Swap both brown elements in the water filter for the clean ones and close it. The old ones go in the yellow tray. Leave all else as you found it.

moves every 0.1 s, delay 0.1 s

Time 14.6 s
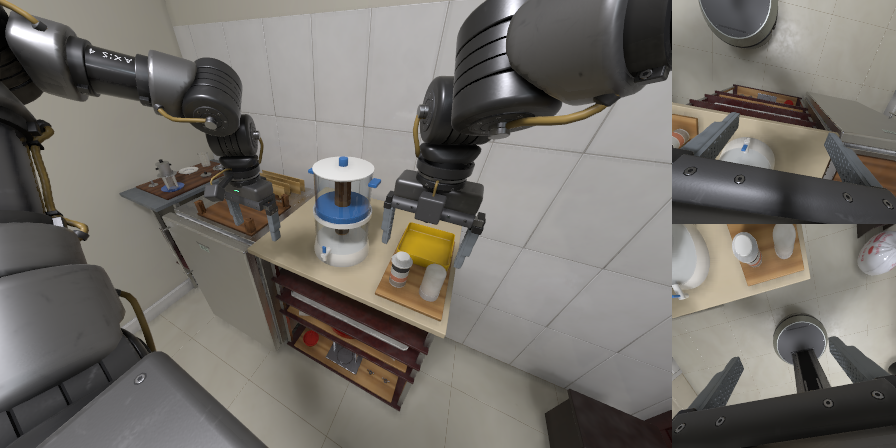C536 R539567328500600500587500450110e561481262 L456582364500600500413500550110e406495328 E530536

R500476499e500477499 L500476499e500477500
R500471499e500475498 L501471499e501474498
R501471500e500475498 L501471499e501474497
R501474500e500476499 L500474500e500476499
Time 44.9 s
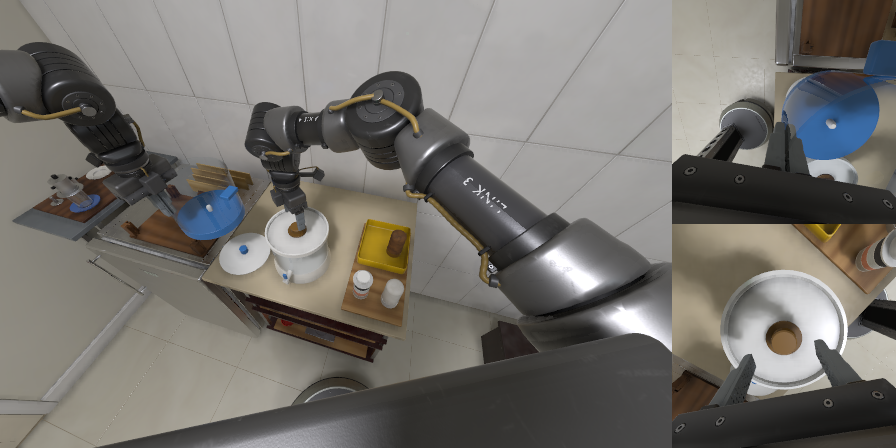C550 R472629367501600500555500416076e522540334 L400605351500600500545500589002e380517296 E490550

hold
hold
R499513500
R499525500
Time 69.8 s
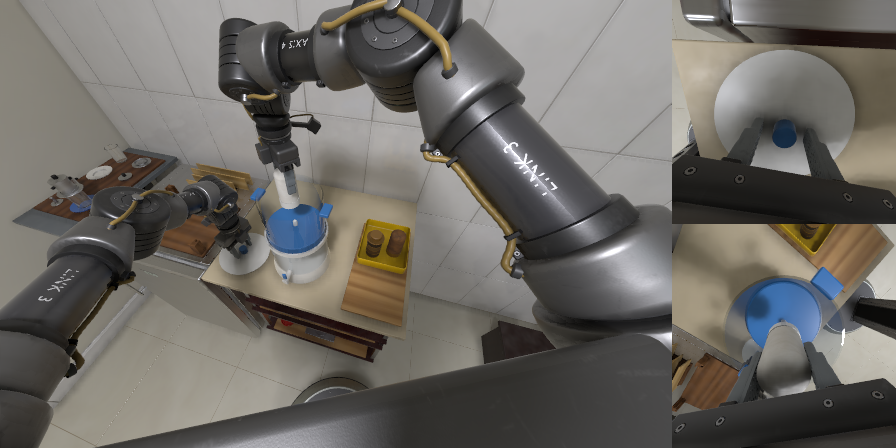C550 R471599367500600500555500416050e521517327 L417678372500600500545500589052e414576318 E490550

R500537498
R500527499
R500521499
R501517500
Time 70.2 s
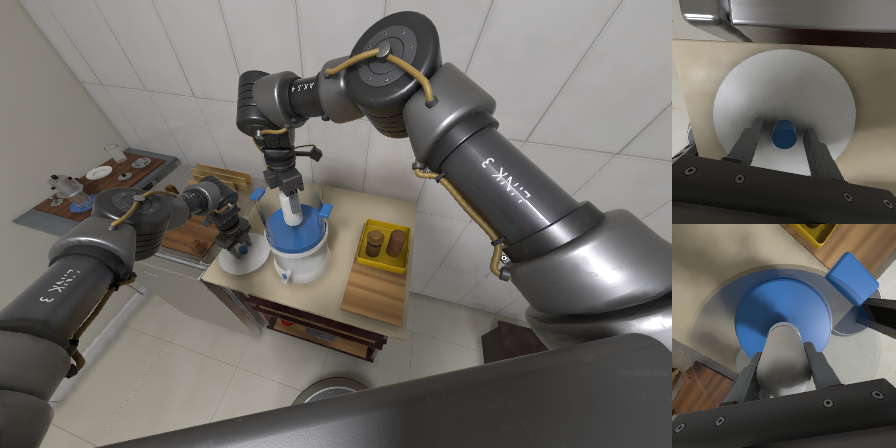C550 R471615367500600500555500416050e521527331 L417678372500600500545500589052e414576318 E490550

R501515500
R500510500
hold
hold
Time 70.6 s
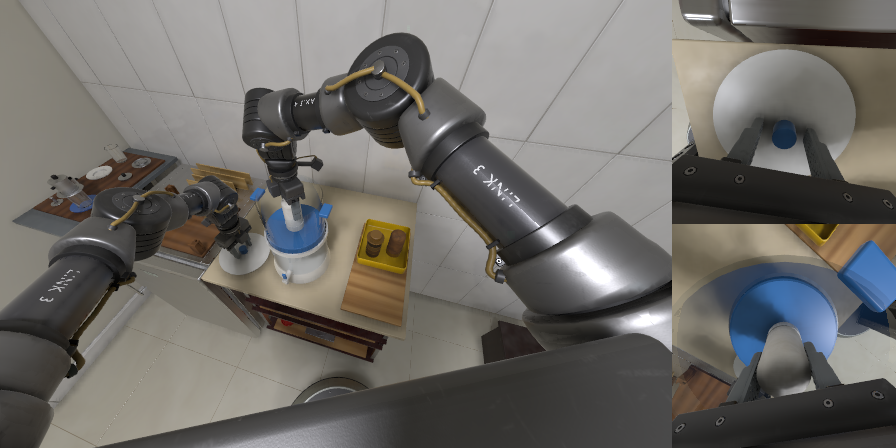C550 R471620367500600500555500416050e521530332 L417678372500600500545500589052e414576318 E490550

hold
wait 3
L501500500
hold
hold
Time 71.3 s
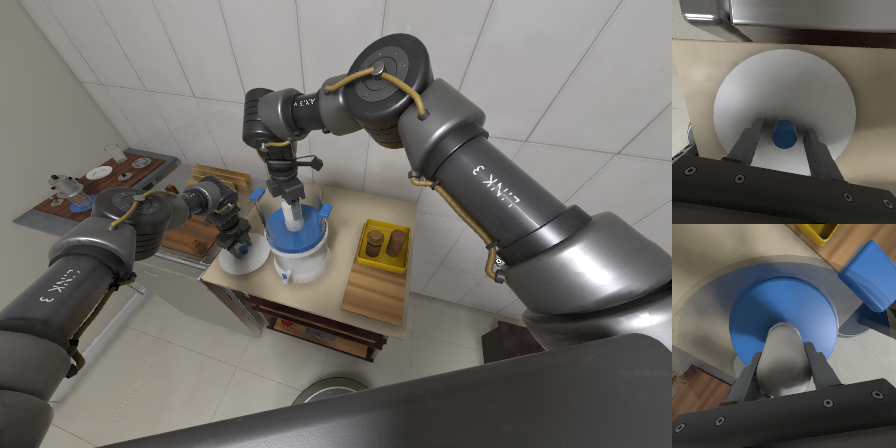C550 R471620367500600500555500416050e521530332 L418678372500600500545500589052e414576318 E490550

hold
R500501499500500500526 L500500500500500500460
L500500500500500500460
L500500500500500500460
hold
L500500500500500500462
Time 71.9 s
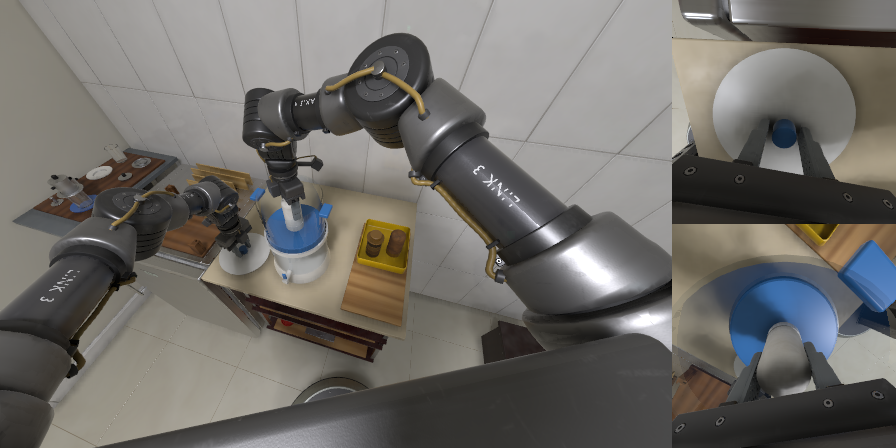C550 R471620367500600500555500416050e521530332 L418678372500600500545500589031e414576318 E490550

hold
hold
hold
R500497500 L500497500
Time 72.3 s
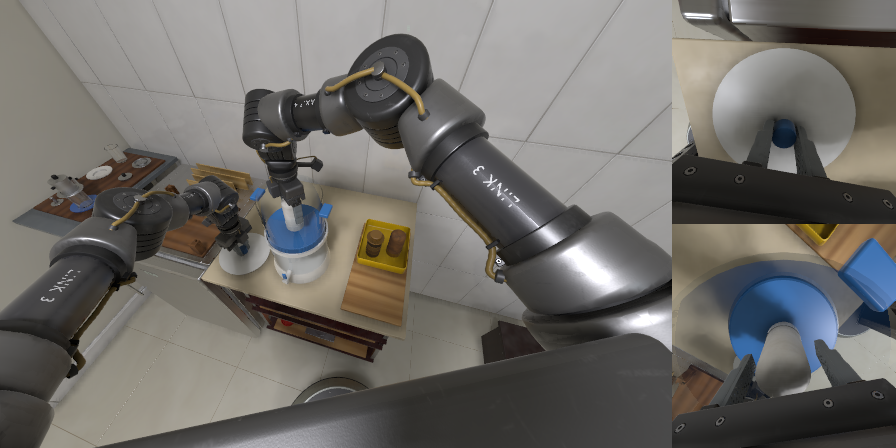C550 R471621367500600500555500416076e521531332 L418678372500600500546500589027e414576318 E490550

R500484500 L500485500
R500468500 L500471500
R501453500 L499456500
R504446497 L499448499
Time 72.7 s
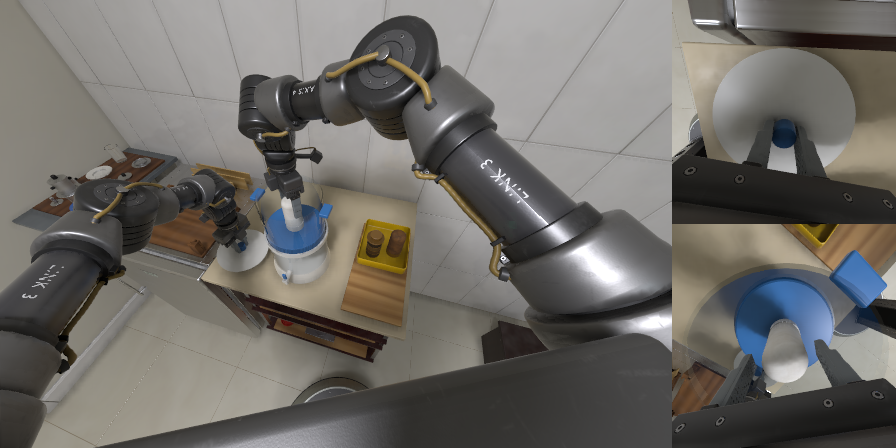C550 R471613367500600500555500416076e521527331 L418671372500600500545500589027e411572318 E490550

R517453491 L498443499
R533466485 L499442499
R548482481 L499442500
R556492478 L499441501
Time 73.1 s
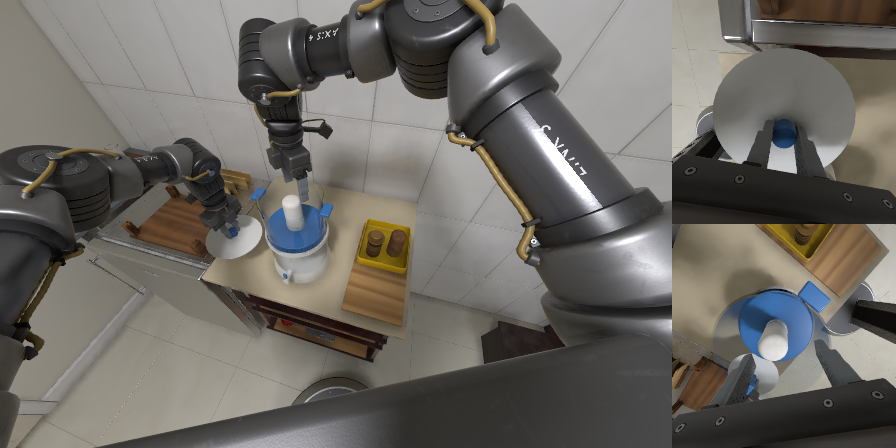C550 R482596362500600500555500416076e536510331 L417646372500600500546500589027e402552318 E490550

R558498476 L499442501
R557499475 L497442500e496459494
R555498475 L497442499e500458494
R555498475 L497443499e503458493
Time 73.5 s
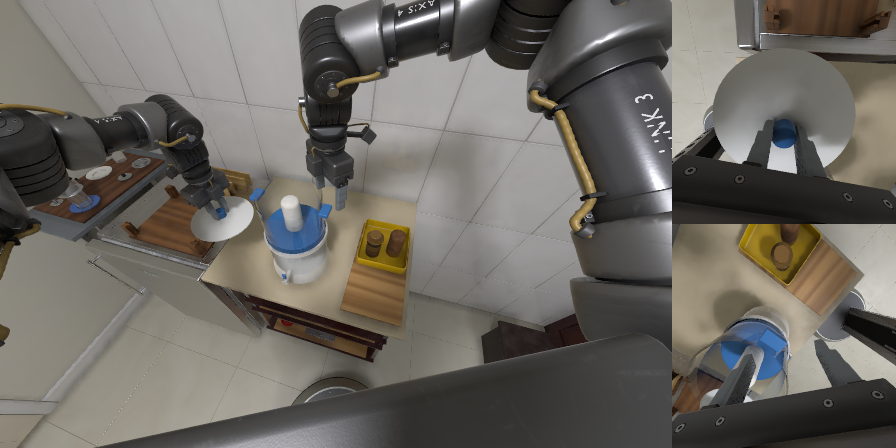C550 R502595354500600500555501416076e555506334 L415626372500600500545500589027e399541315 E490550

R555499475 L498443500e507460493
R555499476 L501443500e510459492
R548500480 L511446499e515461493
R537499484 L522452498e521463494
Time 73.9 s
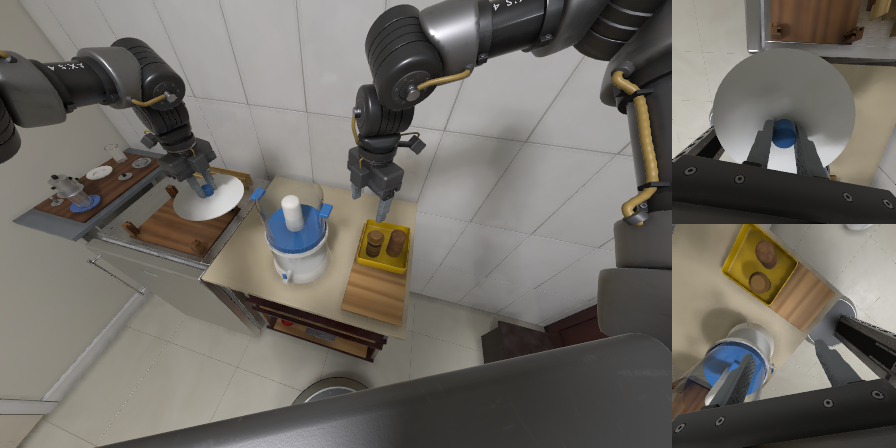C550 R525594344500600501555501416076e583504331 L416601372500600500545500589027e403520312 E490550

R520500490 L537467497500500500500e524471497
R507500496 L548483496e525483501
L555496495e525494505
L556501495e526499507
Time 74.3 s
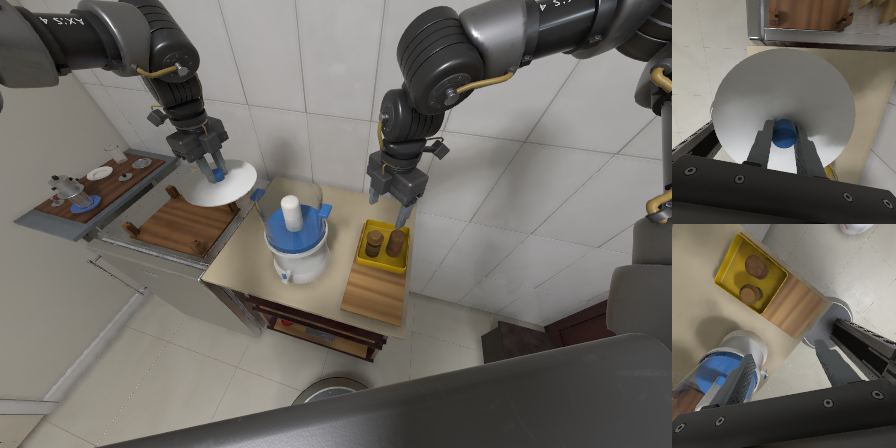C550 R530594341500600500555500416076e587503330 L431592371500600500545500589027e410513312 E490550

L557503495e529500507
L558502495e534497506
L558502494e537497505
L556501494e536500505
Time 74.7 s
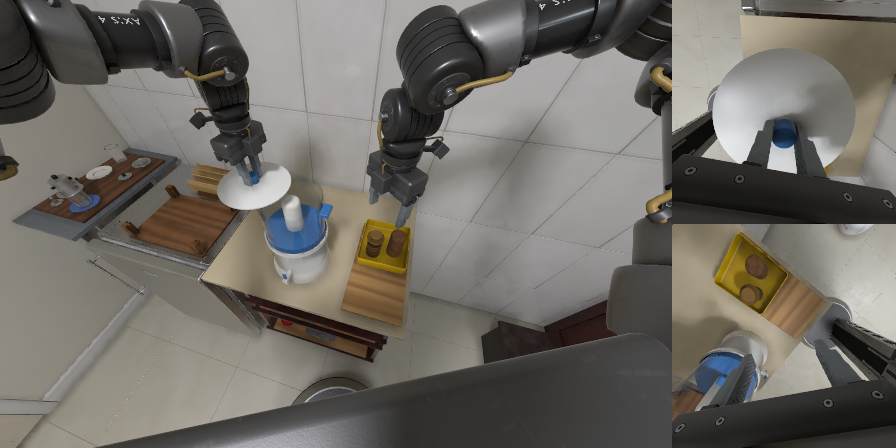C550 R530594341500600500555500416076e588504330 L454593369500600500545500589027e422512314 E490550

L547502495e531502504
L535501497
L519501498
hold
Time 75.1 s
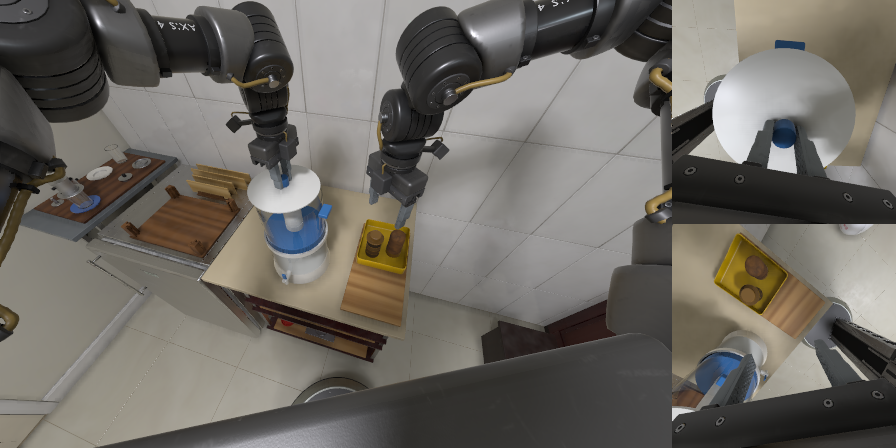C550 R530595341500600500555500416076e587504330 L471594367500600500545500589027e435512316 E490550

hold
hold
hold
hold
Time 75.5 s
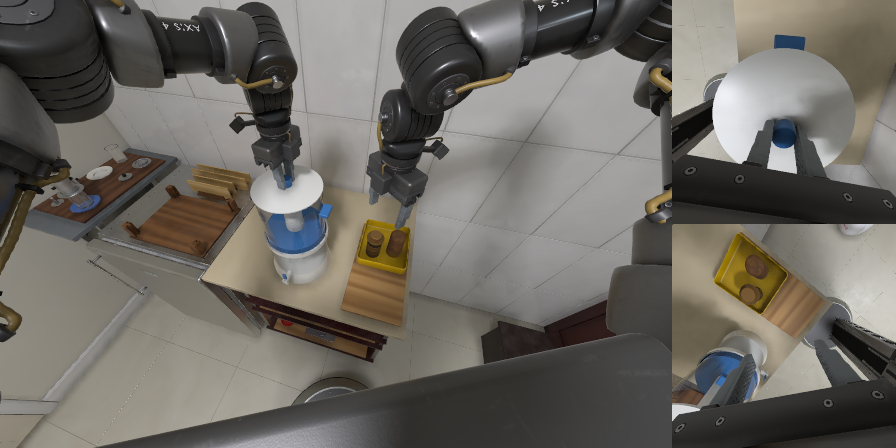C550 R530595341500600500555500416076e588504330 L472594367500600500545500589027e436513316 E490550

hold
R501499500 L500499500
R501499500 L500499500
hold
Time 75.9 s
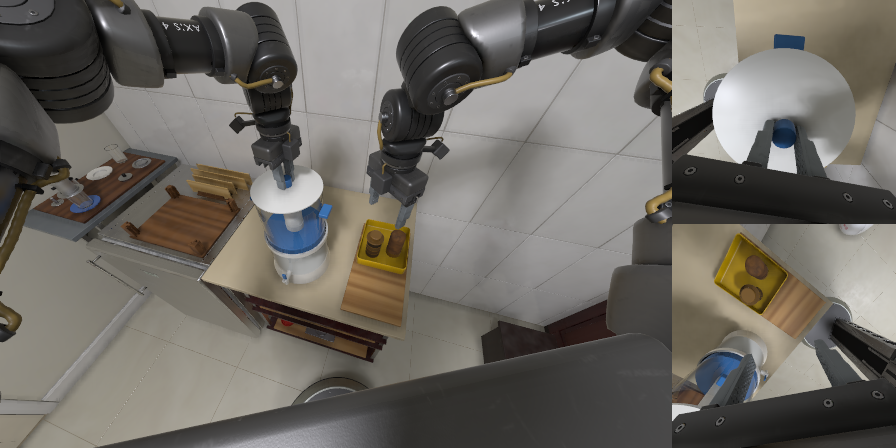C550 R531594341500600500555500416076e588504330 L472594367500600500545500589027e436513316 E490550

hold
L500508500
L500517500
L500520500
L499515500
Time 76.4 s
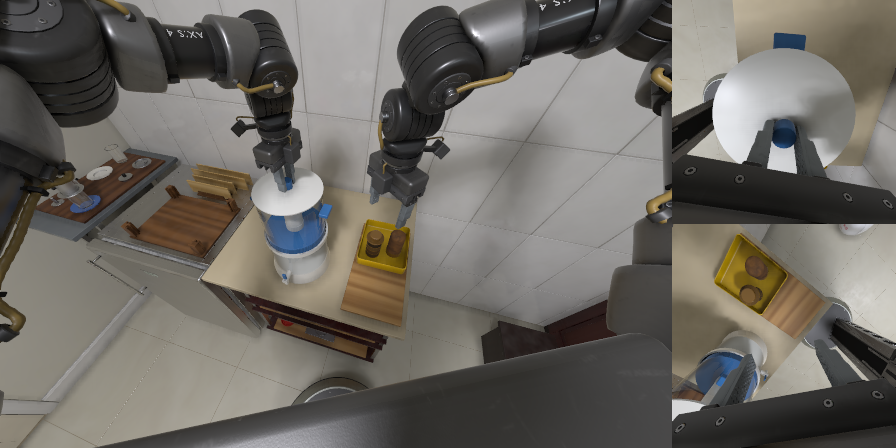C550 R531594342500600500555500416076e588504330 L472598367500600500545500589027e436515317 E490550

L499508499
L500502499
hold
hold
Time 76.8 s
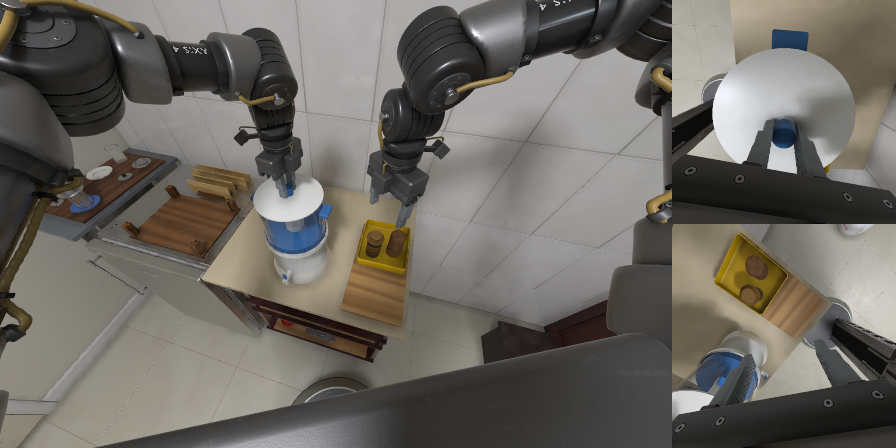C550 R531594342500600500555500416076e588504330 L472602367500600500545500589027e435517318 E490550

hold
L500500500500500500526
R500500500
hold
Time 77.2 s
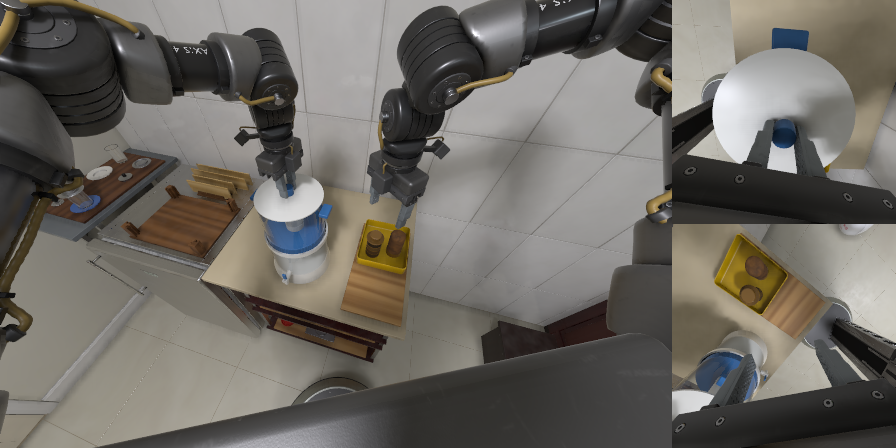C550 R531594342500600500555500416076e588504330 L472602367500600500545500589036e435517318 E490550

hold
hold
hold
L499494500
L499482500
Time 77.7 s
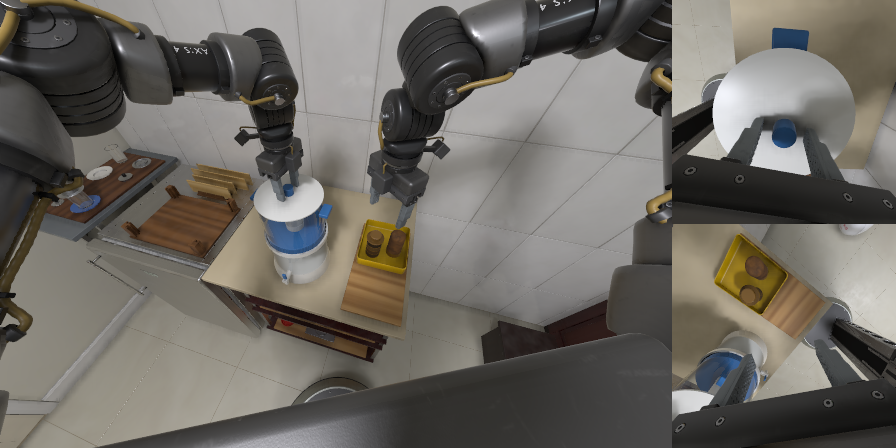C550 R531595342500600500555500416076e588504330 L472602367500600500545500589053e435517318 E490550

L495471498
L488465493
L476470487
L463481481e460480485
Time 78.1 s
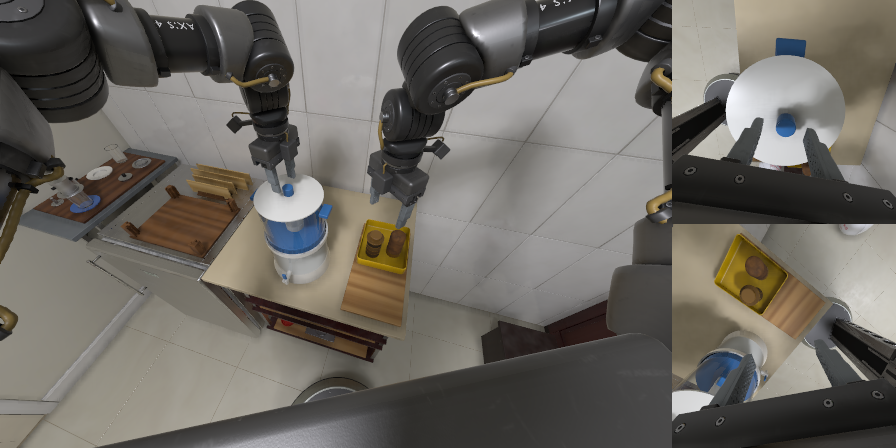C550 R531595342500600500555500416076e588504330 L469592366500600500545500589053e434511315 E490550

L455491478e454480481
L451495476e453482479
L452494476e453486478
L454494476e455491479
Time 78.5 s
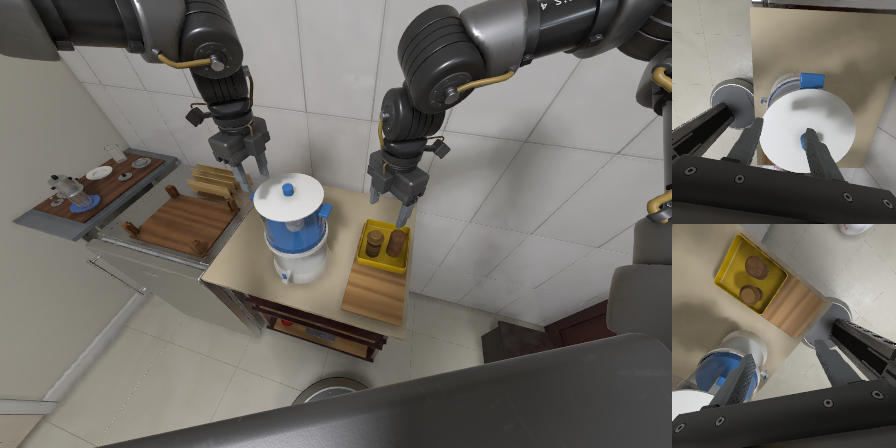C550 R531594342500600500555500416076e588503330 L454587358500600501545499589053e417503308 E490550

L460495479e461494480
L467496483
L478497489
L490499495
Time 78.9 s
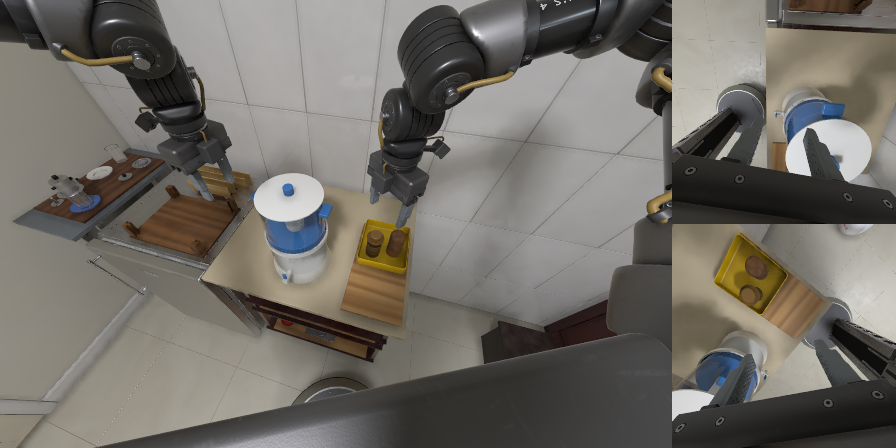C550 R531594342500600500555500416076e588504330 L437585350501600501545499589053e401500300 E490550

hold
hold
hold
hold
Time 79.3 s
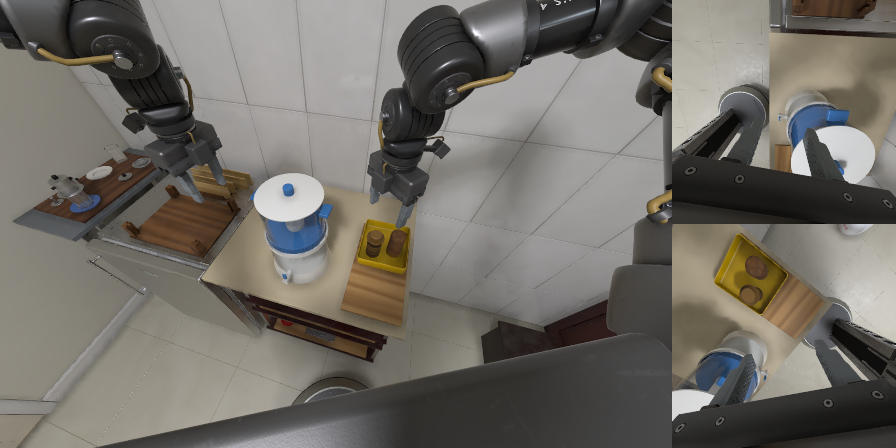C550 R531594342500600500555500416076e588503330 L435584349500600500545500589053e399500299 E490550

hold
hold
hold
hold
